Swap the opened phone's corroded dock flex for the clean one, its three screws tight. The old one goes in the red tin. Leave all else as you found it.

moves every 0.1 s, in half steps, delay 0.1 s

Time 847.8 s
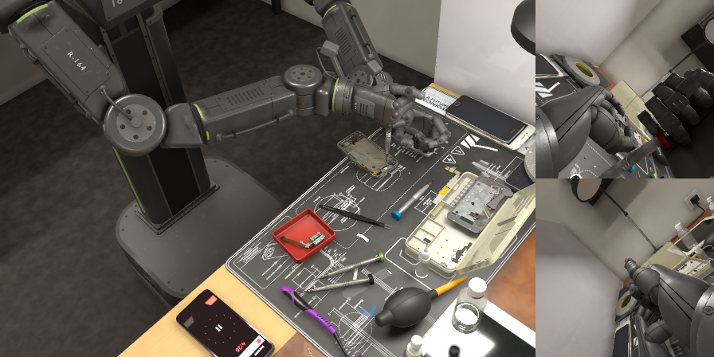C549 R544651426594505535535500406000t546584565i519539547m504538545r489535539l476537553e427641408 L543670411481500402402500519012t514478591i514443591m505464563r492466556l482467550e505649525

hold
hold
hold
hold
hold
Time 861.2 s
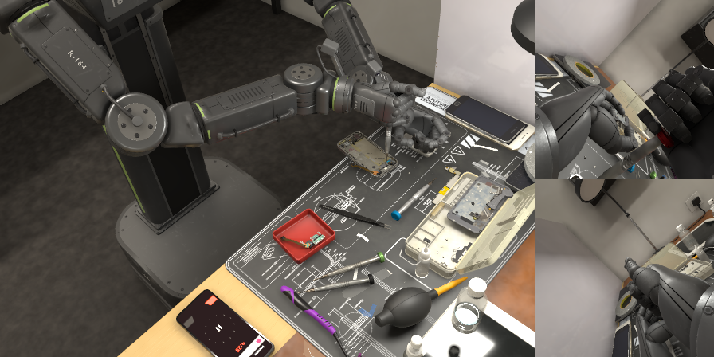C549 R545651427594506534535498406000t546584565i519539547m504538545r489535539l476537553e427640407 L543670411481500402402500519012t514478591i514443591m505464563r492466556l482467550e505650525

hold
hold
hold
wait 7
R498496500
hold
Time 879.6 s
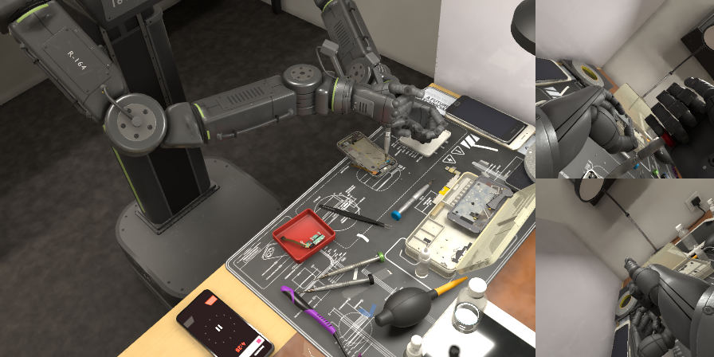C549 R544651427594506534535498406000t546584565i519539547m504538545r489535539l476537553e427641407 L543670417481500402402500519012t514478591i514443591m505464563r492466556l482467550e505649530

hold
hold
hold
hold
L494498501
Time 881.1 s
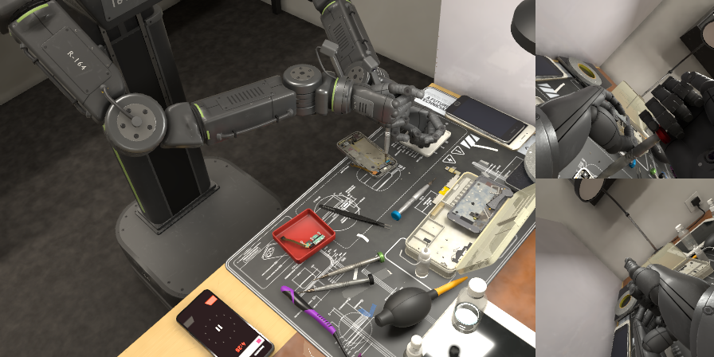C549 R544651427594506534535498406000t546584565i519539547m504538545r489535539l476537553e427641407 L541670414481500402402500519012t514478591i514443591m505464563r492466556l482467550e505649528

L497500488
R498498500 L501498492
L506498497
L507498507
L506496519
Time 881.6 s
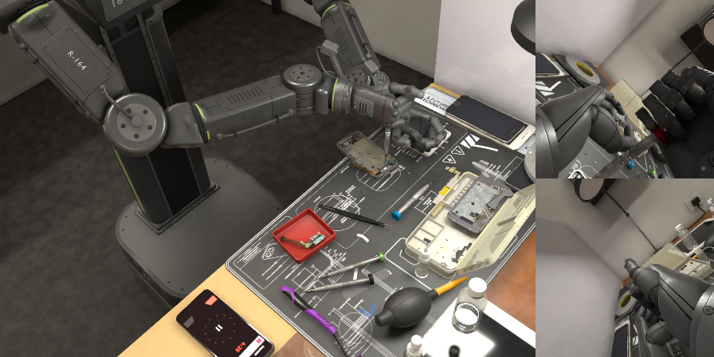C549 R544651427594506534535498406000t546584565i519539547m504538545r489535539l476537553e427641407 L542670411481500402402500519012t514478591i514443591m505464563r492466556l482467550e505650526

L501496528
L497496530
L493498523
L491498513
L492496501
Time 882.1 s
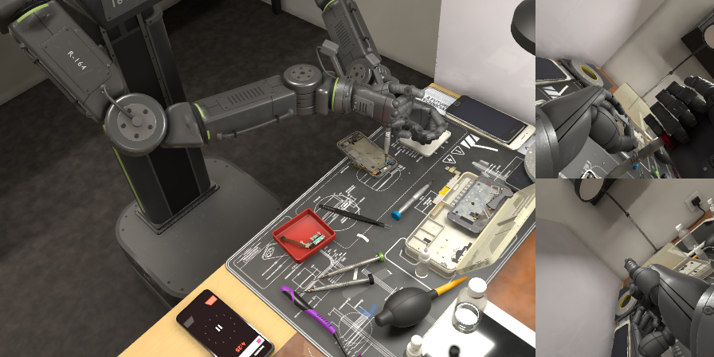C549 R544651427594506534535498406000t546584565i519539547m504538545r489535539l476537553e427641407 L542670417481500402402500519012t514478591i514443591m505464563r492466556l482467550e506648531

L493498493
L495498489
L494498487
L496498486
L496498486
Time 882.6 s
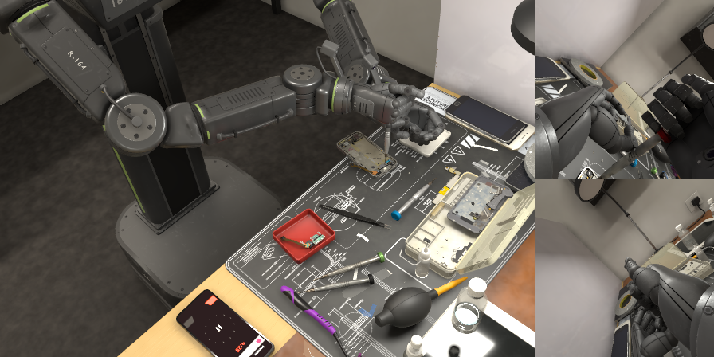C549 R544651427594506534535498406000t546584565i519539547m504538545r489535539l476537553e427641407 L541670415481500402402500519012t514478591i514443591m505464563r492466556l482467550e505649529

L496498486
L495500489
L495500489
L497500488
hold
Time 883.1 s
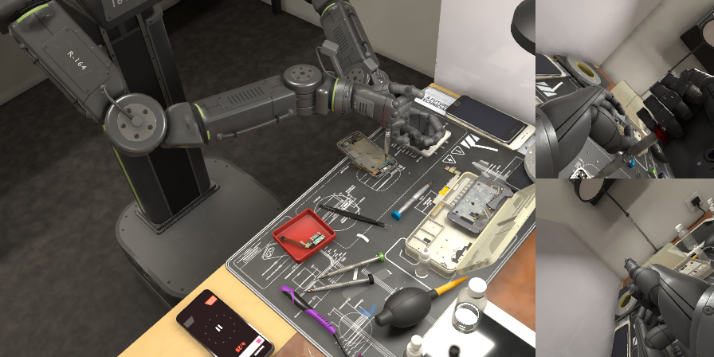C549 R544651427594506534535498406000t546584565i519539547m504538545r489535539l476537553e427641407 L541670412481500402402500519012t514478591i514443591m505464563r492466556l482467550e505650526

hold
L502498498
L506496497
L506496497
L504496500
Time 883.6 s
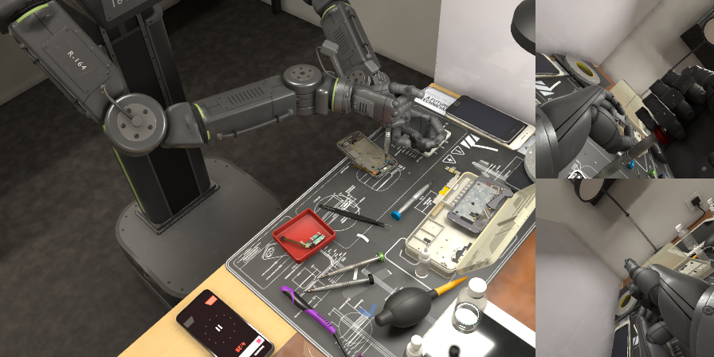C549 R544651427594506534535498406000t546584565i519539547m504538545r489535539l476537553e427641407 L542670411481500402402500519012t514478591i514443591m505464563r492466556l482467550e505650525

L502498500
hold
hold
hold
hold
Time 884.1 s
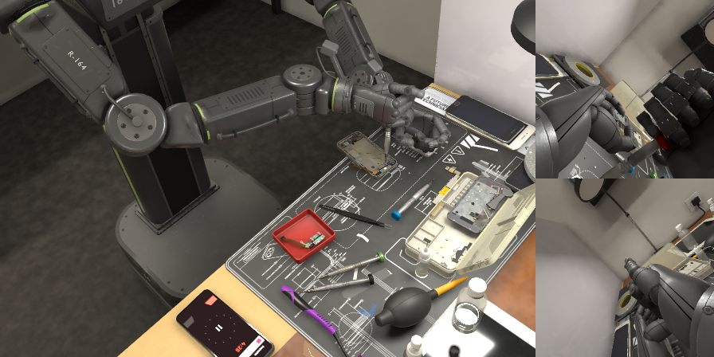C549 R544651427594506534535498406000t546584565i519539547m504538545r489535539l476537553e427641407 L543670411481500402402500519012t514478591i514443591m505464563r492466556l482467550e506649525

hold
hold
hold
hold
hold
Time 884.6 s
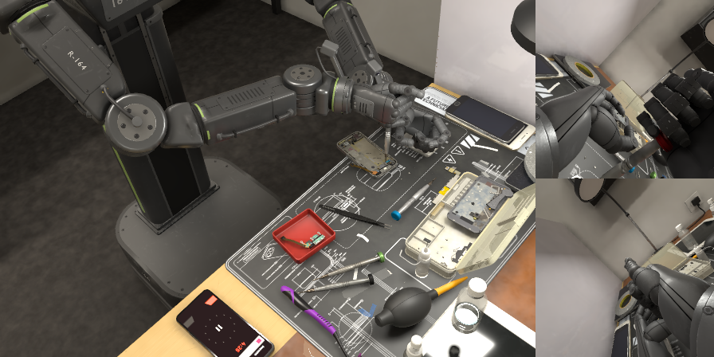C549 R544651427594506534535498406000t546584565i519539547m504538545r489535539l476537553e427641407 L543670411481500402402500519012t514478591i514443591m505464563r492466556l482467550e506649525

hold
hold
hold
hold
hold
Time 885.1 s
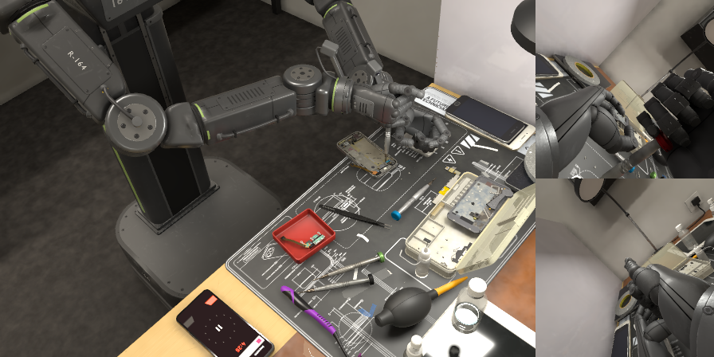C549 R544651427594506534535498406000t546584565i519539547m504538545r489535539l476537553e427641407 L543670411481500402402500519012t514478591i514443591m505464563r492466556l482467550e506649525

hold
hold
hold
hold
hold
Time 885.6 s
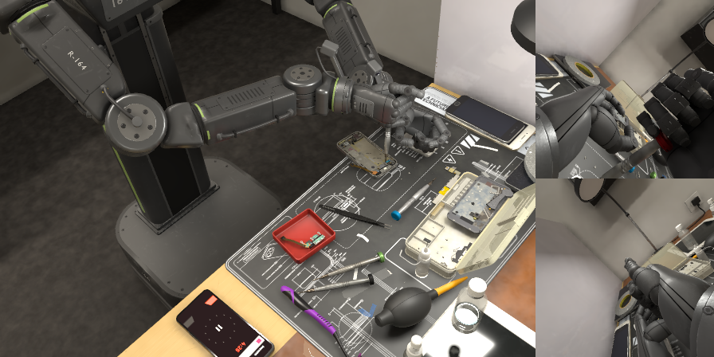C549 R544651427594506534535498406000t546584565i519539547m504538545r489535539l476537553e427641407 L543670411481500402402500519012t514478591i514443591m505464563r492466556l482467550e506649525

hold
hold
hold
hold
hold
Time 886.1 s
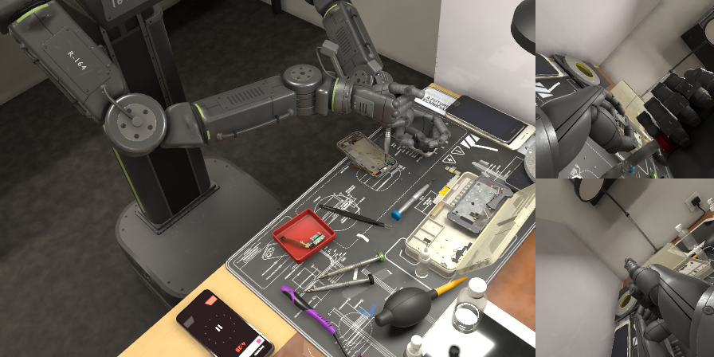C549 R544651427594506534535498406000t546584565i519539547m504538545r489535539l476537553e427641407 L543670411481500402402500519012t514478591i514443591m505464563r492466556l482467550e506649525

hold
hold
hold
hold
hold
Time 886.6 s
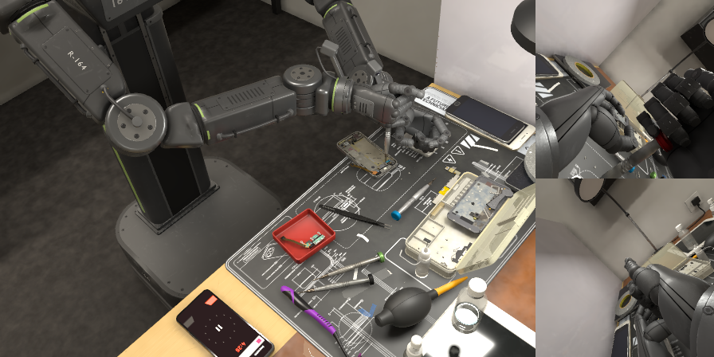C549 R544651427594506534535498406000t546584565i519539547m504538545r489535539l476537553e427641407 L543670411481500402402500519012t514478591i514443591m505464563r492466556l482467550e506649525

hold
hold
hold
hold
hold
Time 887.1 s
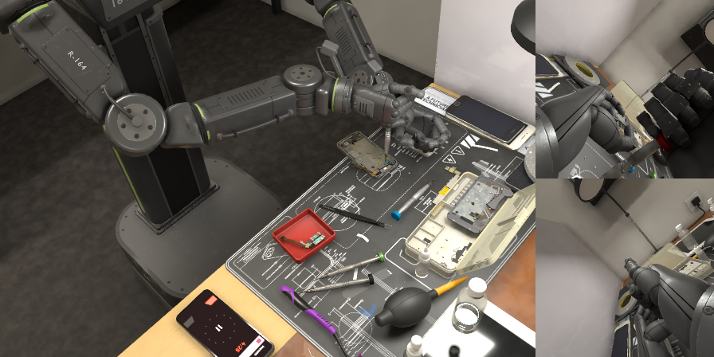C549 R544651427594506534535498406000t546584565i519539547m504538545r489535539l476537553e427641407 L543670411481500402402500519012t514478591i514443591m505464563r492466556l482467550e506649525

hold
hold
hold
hold
hold
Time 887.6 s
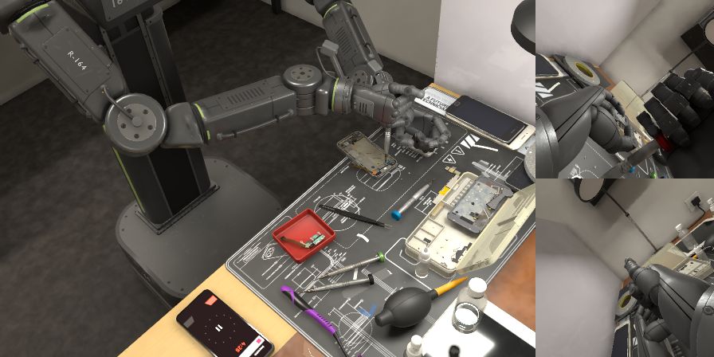C549 R544651427594506534535498406000t546584565i519539547m504538545r489535539l476537553e427641407 L543670411481500402402500519012t514478591i514443591m505464563r492466556l482467550e506649525

hold
hold
hold
hold
hold
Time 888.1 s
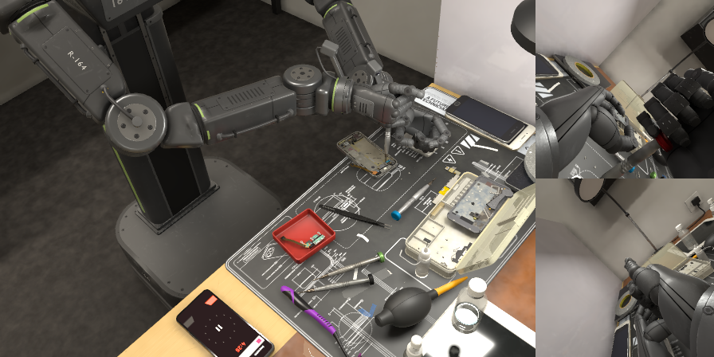C549 R544651427594506534535498406000t546584565i519539547m504538545r489535539l476537553e427641407 L543670411481500402402500519012t514478591i514443591m505464563r492466556l482467550e506649525

hold
hold
hold
hold
hold
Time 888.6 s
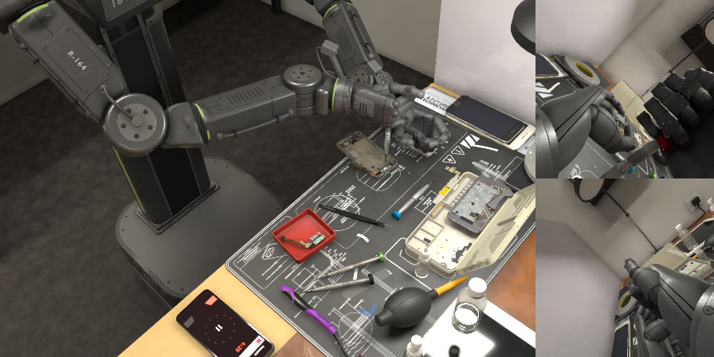C549 R544651427594506534535498406000t546584565i519539547m504538545r489535539l476537553e427641407 L543670411481500402402500519012t514478591i514443591m505464563r492466556l482467550e506649525

hold
hold
hold
hold
hold
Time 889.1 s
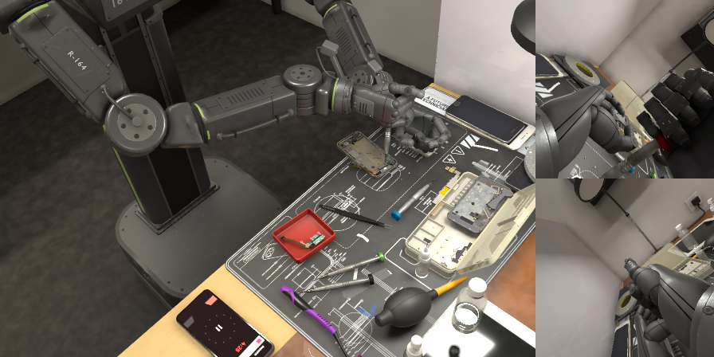C549 R544651427594506534535498406000t546584565i519539547m504538545r489535539l476537553e427641407 L543670411481500402402500519012t514478591i514443591m505464563r492466556l482467550e506649525

L495498511
L495498523
L495498531
R498500500 L495496531
L496496521
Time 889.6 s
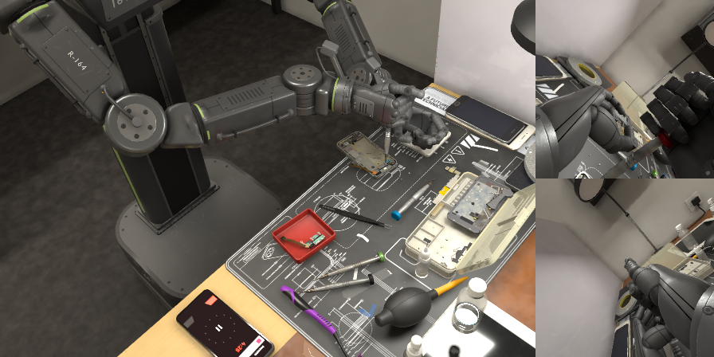C549 R544651427594506534535498406000t546584565i519539547m504538545r489535539l476537553e427641407 L542670414481500402402500519012t514478591i514443591m505464563r492466556l482467550e505649528

hold
hold
hold
hold
hold
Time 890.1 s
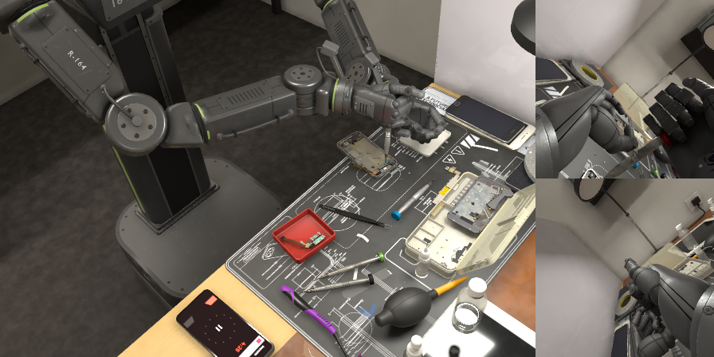C549 R544652427594506534535498406000t546584565i519539547m504538545r489535539l476537553e427641408 L542669416481500402402500519012t514478591i514443591m505464563r492466556l482467550e506648530

L494498503
L490498503
L492498499
L493498493
L495500491
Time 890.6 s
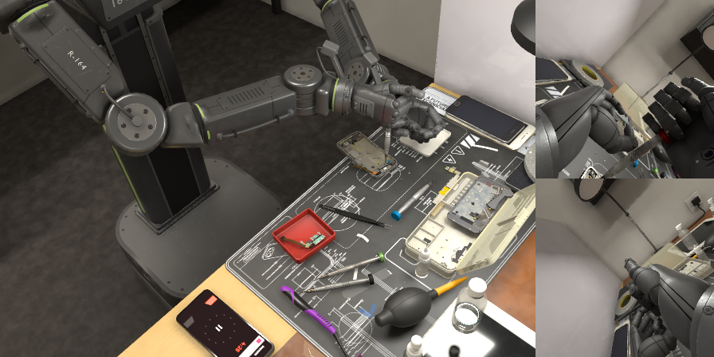C549 R544652427594506534535498406000t546584565i519539547m504538545r489535539l476537553e427641408 L542669417481500402402500519012t514478591i514443591m505464563r492466556l482467550e505649531

L495500489
L495500491t500501500
L495498491
L497498488
L497498488
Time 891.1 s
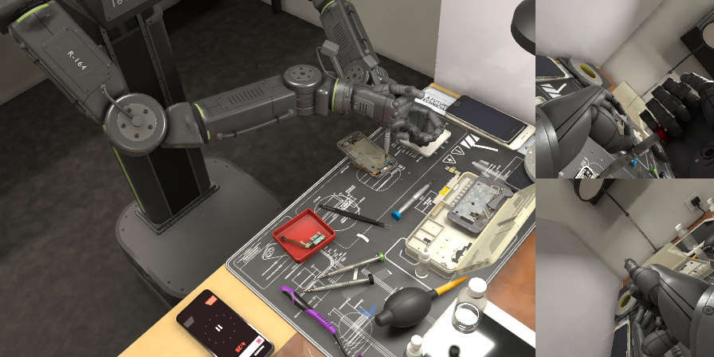C549 R544652427594506534535498406000t546584565i519539547m504538545r489535539l476537553e427641407 L541670415481500402402500519011t515477590i514443591m505464563r492466556l482467550e505649529

L497498488
L495498491t500502500
L495500491
L495500491
hold
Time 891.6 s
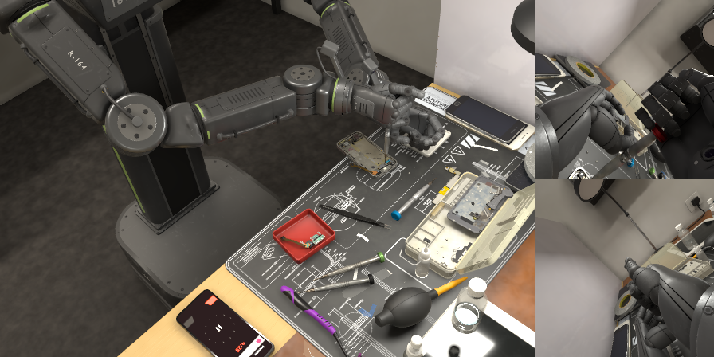C549 R544652427594506534535498406000t546584565i519539547m504538545r489535539l476537553e427641408 L541670412481500402402500519012t514478590i514443591m505464563r492466556l482467550e504650527

Lt499502500
hold
L498498500
L502498500
L506498497
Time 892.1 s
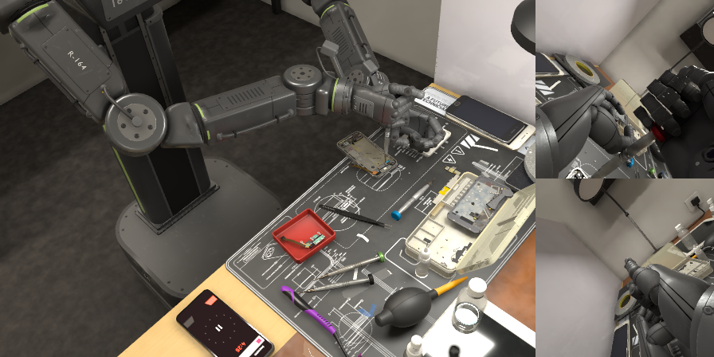C549 R544652427594506534534498406000t546584565i519539547m504538545r489535539l476537553e427641407 L541670411481500402402500519012t514478590i514443591m505464563r492466556l482467550e504650526

L506498497t500501501
L506496497t500499500
hold
hold
hold
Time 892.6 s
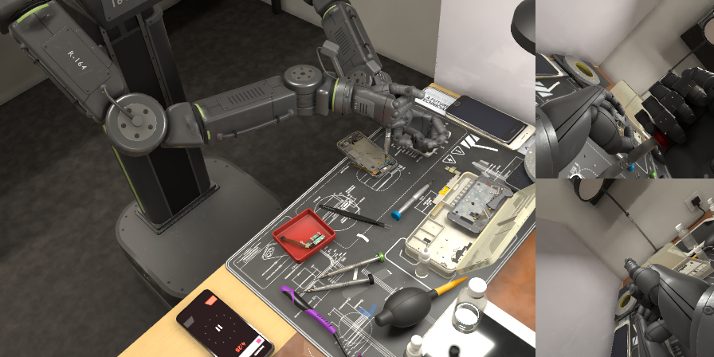C549 R544652427594506534535498406000t546584565i519539547m504538545r489535539l476537553e427641408 L542670411481500402402500519013t514479590i514443591m505464563r492466556l482467550e505650525

hold
hold
hold
hold
hold
